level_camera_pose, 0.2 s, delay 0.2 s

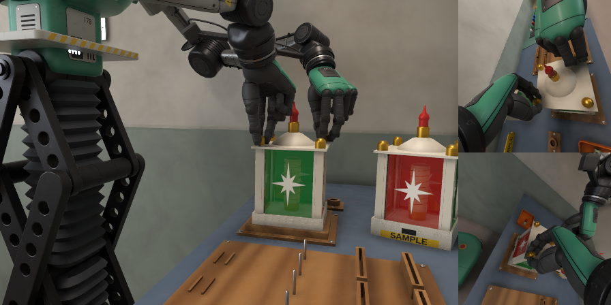R 55 54 646, 0 100 1, 45 0 89, 9, tips 15 33 124, 24 57 125, 7 56 125, -10 43 56, -22 42 51. L 184 56 714, 1 100 1, -19 -1 98, 8, tips 16 -34 124, 24 -57 126, 5 -57 125, -10 -43 56, -22 -42 51. Base. Camera 1028, 0 13 99, 100 0 0
R514513411500600501545500589009t500500500i500500500m500500500r500500500l500500500 L546514428501600501481499598008t500500500i500500500m500500500r500500500l500500500 B500500500

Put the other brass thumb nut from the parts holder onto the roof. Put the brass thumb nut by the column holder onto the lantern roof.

R513514411499600501599501515000t500513496i499495498m499490495l501500500 L546515429501600500570499572000t498490496i498506497m500507497l501501500
